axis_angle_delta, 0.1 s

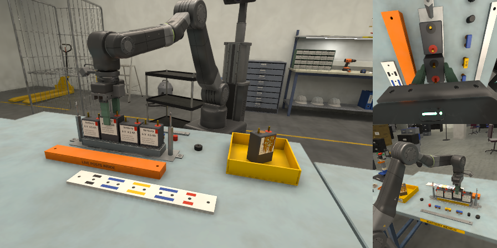R 674 -20 101, 0 0 -100, -92 -40 0, 43. Base. Camera 1039 566 321, -75 -58 -33, -62 78 3

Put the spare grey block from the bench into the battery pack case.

position: 0.0 0.0 -0.5; rotation: -0.80 -0.54 0.24 0.2; gripper: 3.3
